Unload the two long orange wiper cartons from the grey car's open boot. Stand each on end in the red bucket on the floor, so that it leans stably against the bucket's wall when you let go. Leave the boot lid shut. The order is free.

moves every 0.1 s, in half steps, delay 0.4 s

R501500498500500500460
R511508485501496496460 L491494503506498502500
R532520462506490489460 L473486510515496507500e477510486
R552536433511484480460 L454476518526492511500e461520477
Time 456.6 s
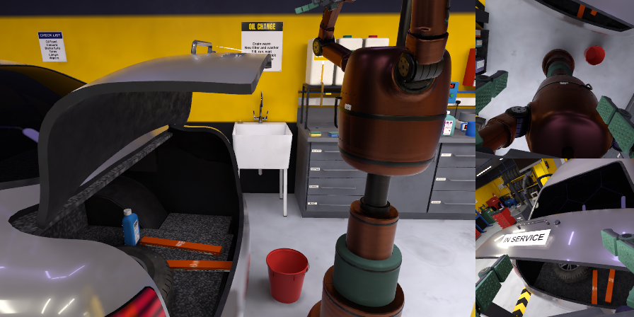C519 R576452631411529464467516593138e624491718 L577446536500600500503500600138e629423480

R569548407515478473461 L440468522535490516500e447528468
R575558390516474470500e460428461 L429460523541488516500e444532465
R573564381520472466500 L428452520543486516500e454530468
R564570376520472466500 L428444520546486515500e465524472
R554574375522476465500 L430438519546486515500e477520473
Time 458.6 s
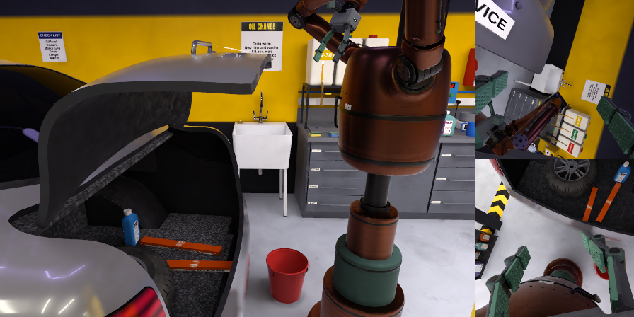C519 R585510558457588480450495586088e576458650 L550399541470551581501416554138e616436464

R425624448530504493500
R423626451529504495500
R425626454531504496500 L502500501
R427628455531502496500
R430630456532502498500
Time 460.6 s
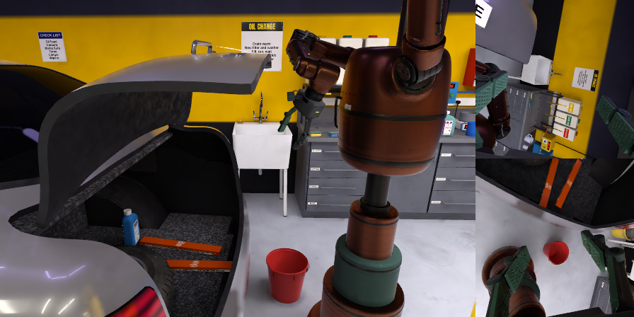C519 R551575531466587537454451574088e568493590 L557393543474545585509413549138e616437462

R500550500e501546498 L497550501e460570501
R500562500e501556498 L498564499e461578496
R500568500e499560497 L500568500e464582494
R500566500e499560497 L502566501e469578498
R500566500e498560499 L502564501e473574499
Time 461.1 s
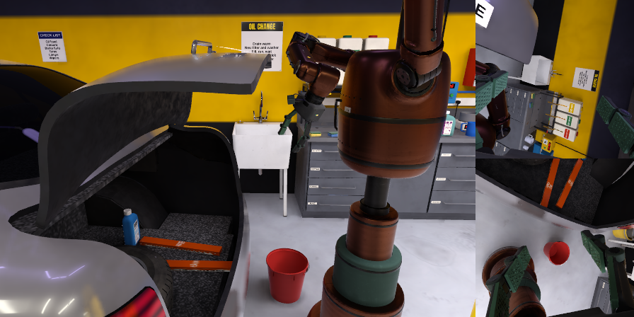C519 R551580531466587537454451574088e568497590 L557398543473545585509413549138e612444462

R499560502e498556499 L499560502e477568505
R499558502e498556499 L501558503e479566506
R501558503e498556499 L499558502e479566506
R502556501e498556499 L501556503e481564506
R502558501e498556499 L500558500e481564506
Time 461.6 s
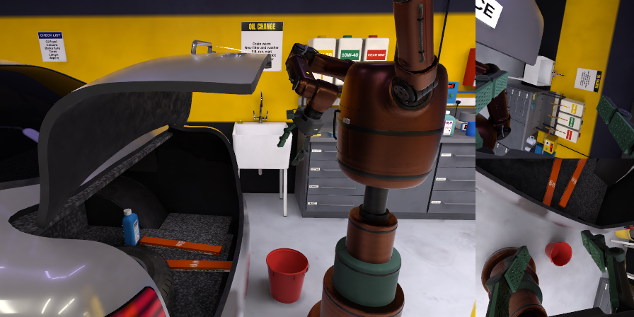C519 R551593531466587537454451574088e568509590 L557411543473545585509413549138e606459461

R500558500e498558499 L501558503e481566506
R500560500e498558499 L499560502e481566506
R500558500e496558501 L499560502e481566506
R499558502501500498500e496558501 L499558502e481564506
R499558502e496556501 L502558501e481564506
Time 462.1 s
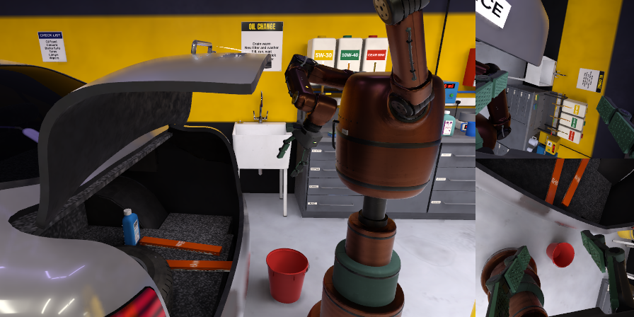C519 R551604531466587537454451574088e567519589 L556422543473545585509413549138e602471462

R500556500e496556501 L502558501e481564506
R502558501e496556501 L502558501e480564508
R502558501e496558501 L501558503e478566510
R502556501e496556501 L501554503e477564513
R502546501e495550503 L501548503e479556520
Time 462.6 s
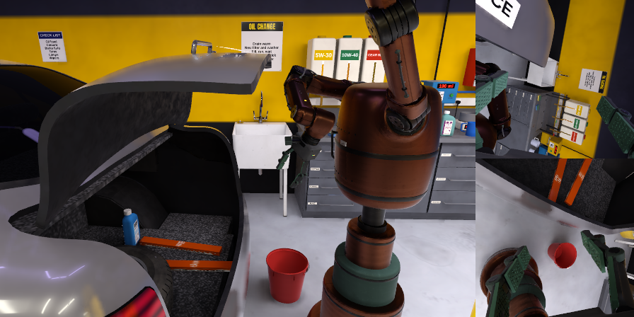C519 R550616531467587537454451574088e567531589 L556434543473545585509413549138e599484463

R500534500e497538501 L502534501e480544521
L502520501e484528518
Le488514511
hold
hold
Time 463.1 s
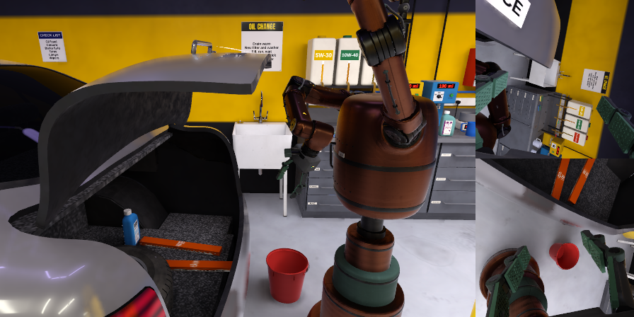C519 R551626531467587537454451574088e566541589 L556444543473545585509413549138e595496466

hold
hold
L501500503
hold
R501506503 L501504503
R501516503e497512501 L500514500e491516503
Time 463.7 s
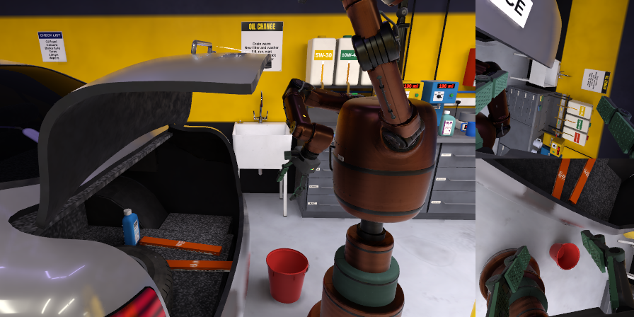C519 R550627531467587537454451574088e566542589 L556445543474545585509413549138e593498467

R501530503e496526501 L498528499e485532506
R500544500e494540500 L497544501e480548508
R500556500e492552499 L496558501e480560504
R500568500e490562499 L497570503e478570497
R500570500e490564499 L497570501e480572497
R500570500e490566499 L499568502e480570497
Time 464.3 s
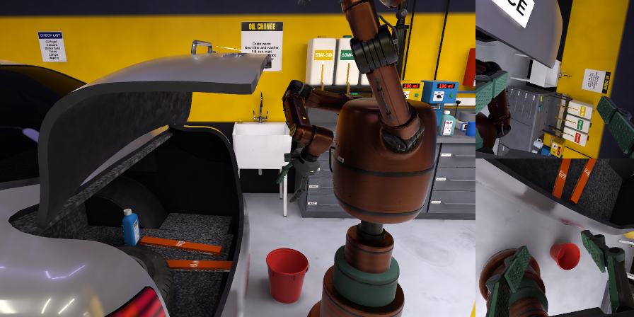C519 R551630531467587537454451574088e566545589 L557448542473545585509413549138e592502467

R500560500e489560501 L499562502e482564503
R499558502e489560501 L499560502e484562505
R499562502e487560500 L499562502e484564503
R499564502e487564500 L499564502e482564503
R500564500e485564499 L500564500e482564503
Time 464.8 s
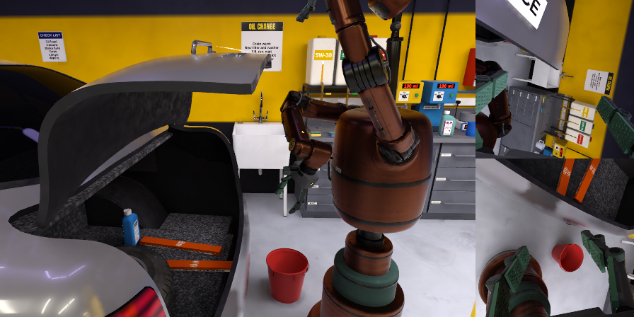C519 R550643531467587537454451574088e564557589 L556461543473545585509413549138e588515467

R500562500e485564499 L500562500e482564503
R502560501e485562499 L500560500e482562503
R502560501e485560499 L501560503e482560503
R502558501e485560499 L499558502e482560503
R500558500e484560499 L499560502e482560503
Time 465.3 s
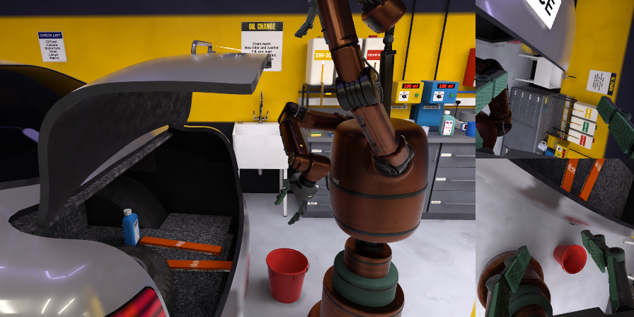C519 R550655531467587537454451574088e561569588 L555473543473545585509413549138e584528467

R500560500e484562499 L500560500e480562502
R500560500e484562499 L502560501e480562502
R500560500e482560498 L504558501e480560504
R502554501e482558498 L506554502e480556508
R502546501e483552501 L506546502e485550514
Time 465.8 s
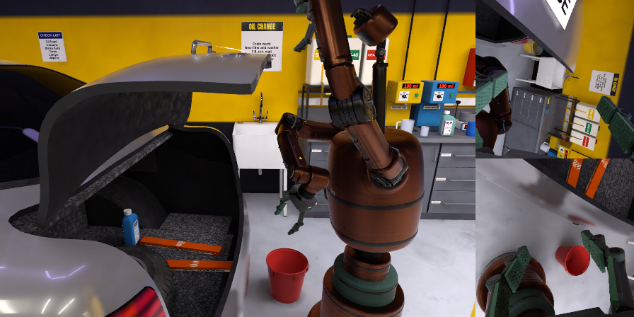C519 R550667531467587537454451574088e558581588 L555485543473545585509413549138e581540467

R501534503e485540501 L508534503e487536515
L508520503e490524511
L508508501
hold
hold
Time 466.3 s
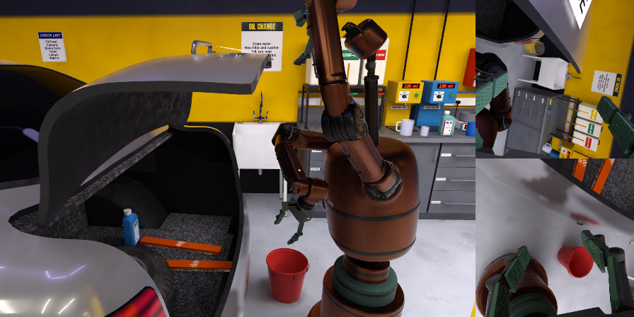C519 R550677531467587537454451574088e555592588 L556495543473545585509413549138e578550469

hold
R500502500
hold
R500500500497500501500
R482504504492500504500
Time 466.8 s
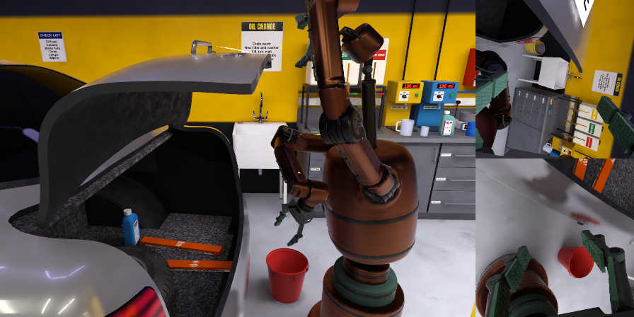C519 R551678531467587537454451574088e555593588 L557496542474545585509413549138e577551470

R457512509485500508500
R425520517475500513500
R398526523465500518500
R380528532458500520500
R369530539456500519500
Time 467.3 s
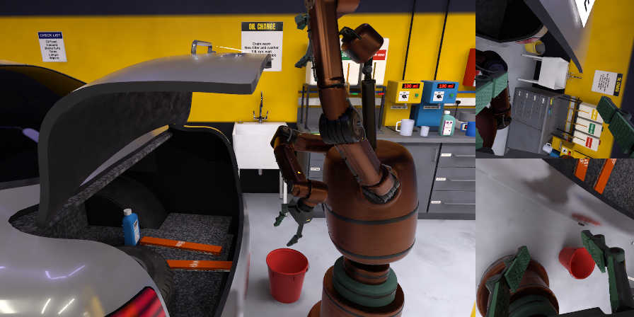C519 R548679532465587534455452575088e554593590 L557496542474545585509413549138e577552470

R365530546456502519500
R364530554457502515500
R366530561460506514500
R370530568463508511500
R374534574468510506500
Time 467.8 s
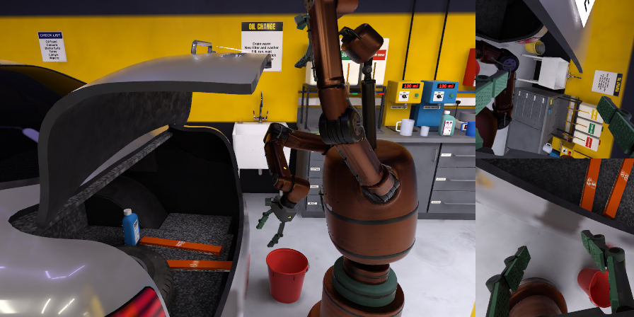C519 R526684537455589512460468586088e546594610 L557496543474545585509413549138e577552470

R377538579472514503500
R384546584477516501500e498546594
R391556588480520497500
R398568591484522492500
R406578591487524489500
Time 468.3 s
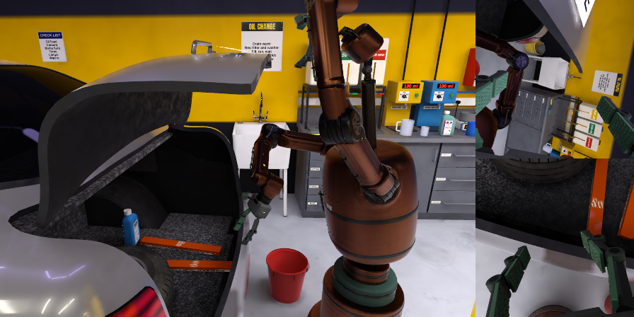C519 R501690550450586493466487593088e542602635 L557496543474545585509413549138e577552470

R413588589491524484500
R422594588495526484500
R430602584498528480500
R438610578500528481500
R448612569502526482500
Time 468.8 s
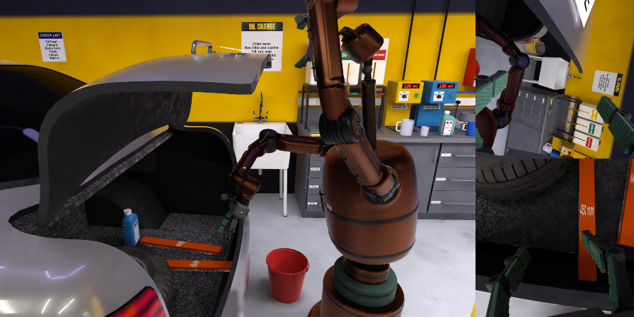C519 R481703567453588491480499598088e542613648 L557496543474545585509413549138e577552470

R460612556501522484500
R471602543503516486500
R480590529501512490500
R488564517
hold
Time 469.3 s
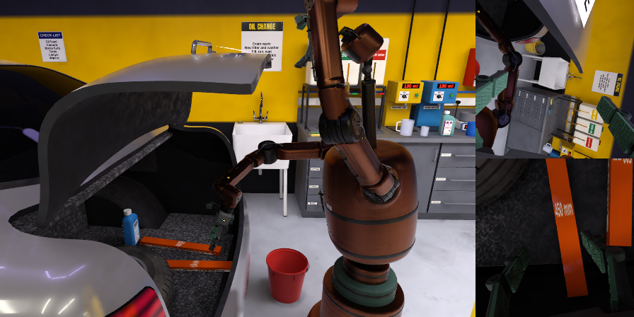C519 R469724581465594498498501600088e542630646 L557496543474545585509413549138e577552470

hold
hold
R502502501
hold
R500502500
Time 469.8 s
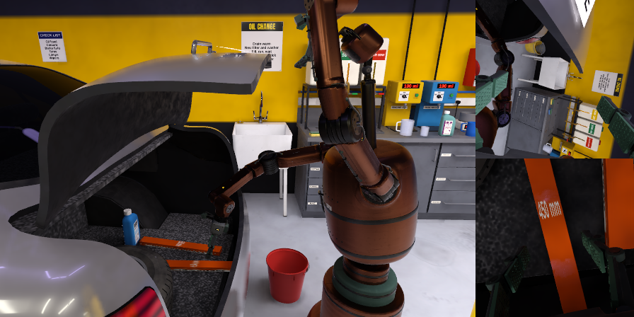C519 R466736585469595500503501600088e543639641 L557496543474545585509413549138e577552470

R496522499
R492548499
R490570499
R487578500
R489574501
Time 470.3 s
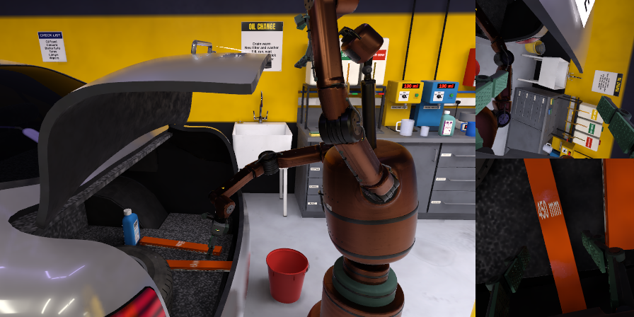C519 R466737585469595500503500600088e543639641 L557496543474545585509413549138e577552470

R489566501502500501460
R491556501502500501460
R492544499501500503460
R496530501499500502460
hold
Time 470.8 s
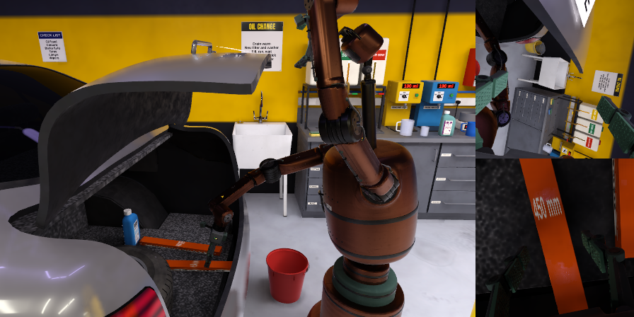C519 R464751585470595501503500600087e546650633 L557496543474545585509413549138e577552470

R499506502
hold
hold
R492486512
R482464528
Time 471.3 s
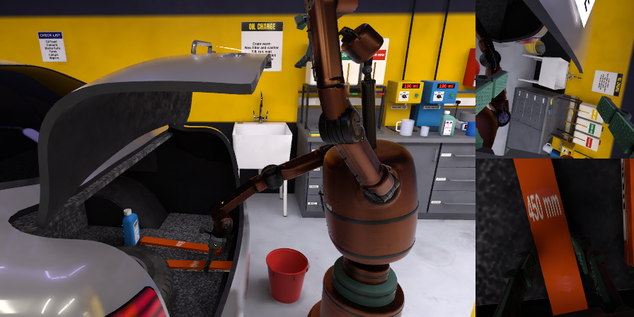C519 R463756585469595501503500600054e547654628 L557496543474545585509413549138e577552470

R470434547
R462408557
R461392559
R461388554502498501500
R463390547501496503500
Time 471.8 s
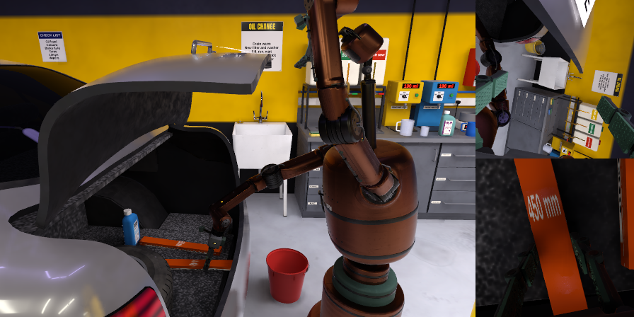C519 R461753588469595501503500600053e546652631 L556496542474545585509413549138e577552470

R468402538503494503500
R479432525
R489462513
hold
hold
